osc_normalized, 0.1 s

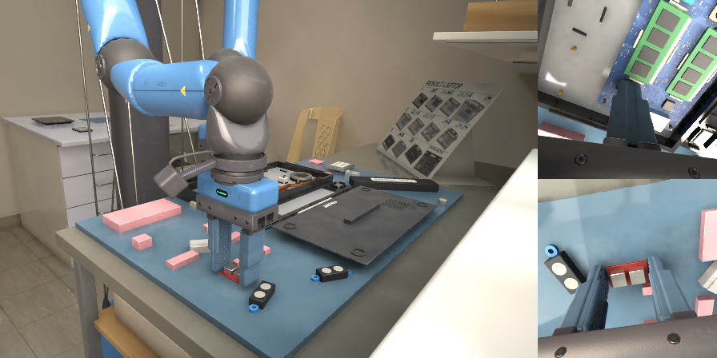R 582 -280 26, 0 0 -100, -100 -4 0, 42. L 377 -112 44, 0 0 -100, 96 27 0, 0. Base. Camera 879 -573 277, -62 73 -30, 75 66 5

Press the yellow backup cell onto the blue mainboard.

[0.000, 0.000, 0.000, 0.000, 0.000, 0.000, 0.11, 0.002, -0.001, -0.009, 0.000, 0.000, 0.000, 1.00, 0.000, 0.000, 0.000]
